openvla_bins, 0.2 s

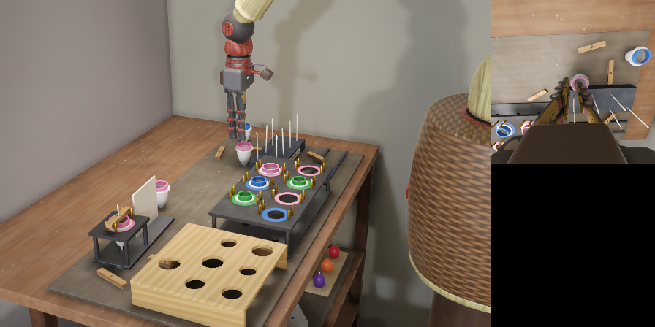R -17 -88 1576, 0 91 41, 39 -38 84, 15. Base. Camera 687, 0 -91 -41

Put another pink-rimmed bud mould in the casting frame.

129 130 128 128 128 128 29 128 128 128
